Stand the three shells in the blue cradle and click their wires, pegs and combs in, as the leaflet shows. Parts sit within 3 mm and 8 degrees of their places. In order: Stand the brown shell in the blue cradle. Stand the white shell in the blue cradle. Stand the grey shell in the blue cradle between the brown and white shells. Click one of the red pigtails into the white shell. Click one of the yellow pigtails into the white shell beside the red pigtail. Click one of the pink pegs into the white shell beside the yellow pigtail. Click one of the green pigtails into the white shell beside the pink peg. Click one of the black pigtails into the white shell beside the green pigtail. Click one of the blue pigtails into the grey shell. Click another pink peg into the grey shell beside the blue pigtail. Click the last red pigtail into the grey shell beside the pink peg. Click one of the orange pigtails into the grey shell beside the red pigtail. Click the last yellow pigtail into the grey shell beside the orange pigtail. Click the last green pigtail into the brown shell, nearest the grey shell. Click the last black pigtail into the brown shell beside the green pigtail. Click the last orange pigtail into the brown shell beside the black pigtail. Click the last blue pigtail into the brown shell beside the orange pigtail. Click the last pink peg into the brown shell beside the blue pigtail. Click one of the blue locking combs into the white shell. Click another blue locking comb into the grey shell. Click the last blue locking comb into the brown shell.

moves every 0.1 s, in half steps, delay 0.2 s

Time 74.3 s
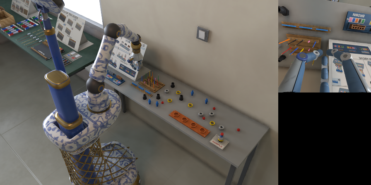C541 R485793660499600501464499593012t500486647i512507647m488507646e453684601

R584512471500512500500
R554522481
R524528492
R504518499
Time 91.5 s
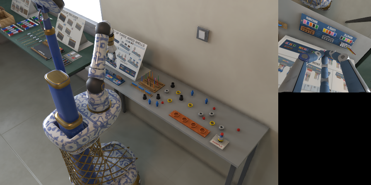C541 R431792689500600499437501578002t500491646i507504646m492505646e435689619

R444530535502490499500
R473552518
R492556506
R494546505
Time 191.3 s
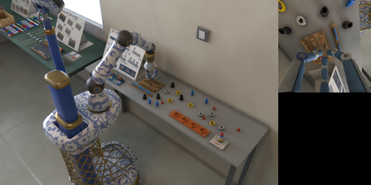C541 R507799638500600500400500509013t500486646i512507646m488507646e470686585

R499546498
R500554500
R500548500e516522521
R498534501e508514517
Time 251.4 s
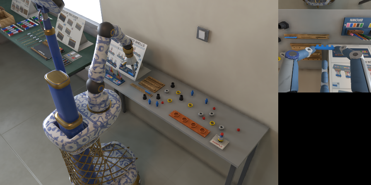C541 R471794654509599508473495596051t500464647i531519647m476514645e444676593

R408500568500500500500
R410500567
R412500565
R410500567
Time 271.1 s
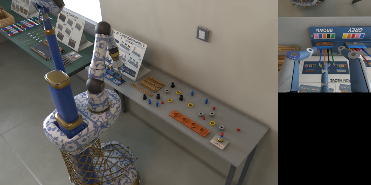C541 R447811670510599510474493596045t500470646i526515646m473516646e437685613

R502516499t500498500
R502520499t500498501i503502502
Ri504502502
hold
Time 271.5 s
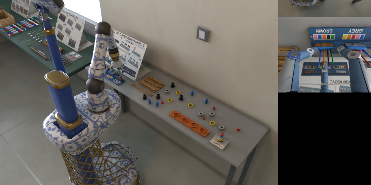C541 R446812670510599510474493596045t500469646i525515645m473516647e438686613

Ri505502503
Ri505502504
R502514499t500497502i506503504
R502504499
R500494497t500492501i511506504m496502500
R498480497t500486501i517509503m492505500
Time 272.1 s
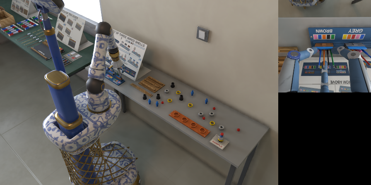C541 R447811670509599510474493596045t500470646i525515645m473516647e438686613

R498468497t500490499i517509501
R498468497t500496499i505503499
R499476498t500501499i497499498
R500488500
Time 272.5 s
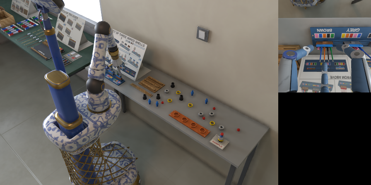C541 R446807669510599510474493596070t500457647i541523649m466520647e437683610

Ri496498499
hold
hold
R500486500t500496500i503502500m496502500
R497470500t500491500i508505500m491505500
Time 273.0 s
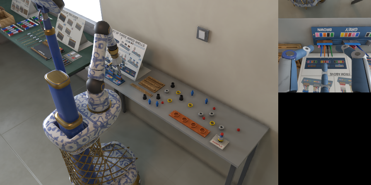C541 R446804669510599510474493596067t500459647i536521647m465520647e437682608

R487452503t500485500i513507500m487508500
R474440502497500502500t500483500i515509500m484509500
R454438505494500505500t500482500i516509500m484509500
R435444507493500508500m488507500
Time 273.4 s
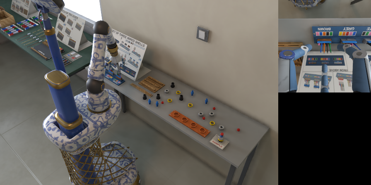C541 R444797669510599510474493596088t500447647i545526647m456526647e434678603

R423450509492500509500
R420452508492500509500
R425456510492500506500t500499500
R433462508492500506500
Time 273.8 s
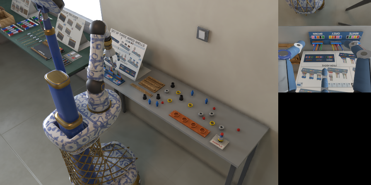C541 R430785670505600505474497597118t500433647i558533647m442534647e430676600

R452474507495498506500
R470484503496500505500
R486492501
hold
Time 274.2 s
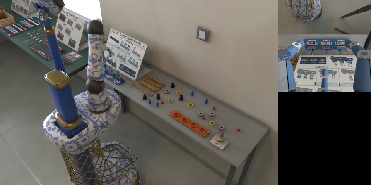C541 R417777672501600500474500596119t500432647i558534647m441534647e428677601

hold
hold
hold
hold
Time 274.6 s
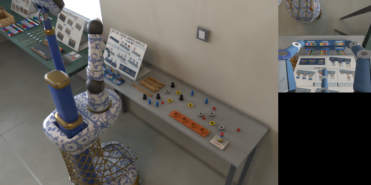C541 R416777672500600500474500597119t500432647i558534647m441534647e428677601

hold
hold
hold
hold
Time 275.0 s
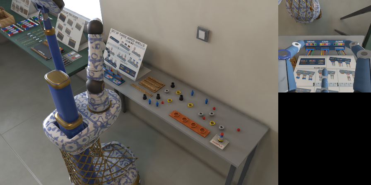C541 R416777672500600500474500597119t500432647i558534647m441534647e428677601

hold
hold
hold
hold
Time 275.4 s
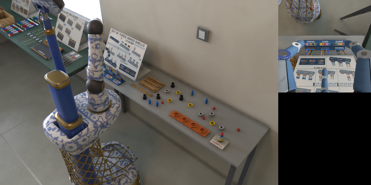C541 R416777672500600500474500597119t500432647i558534647m441534647e428677601

done
